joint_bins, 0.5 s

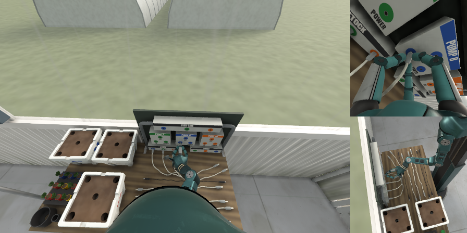R joints 29 -10 94 60 -61 -6, 504 -82 942, 96 -14 -23, -1 -87 49, 16, tips 0 -16 153, 15 9 152, -15 8 153. Torso joints 801. Base. Camera 108 -8 1694, 67 -7 -74, -10 -100 0

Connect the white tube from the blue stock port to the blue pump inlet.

128 128 128 128 128 128 0 128 149 117 105 114 112 153 114 110 128 128 128 128
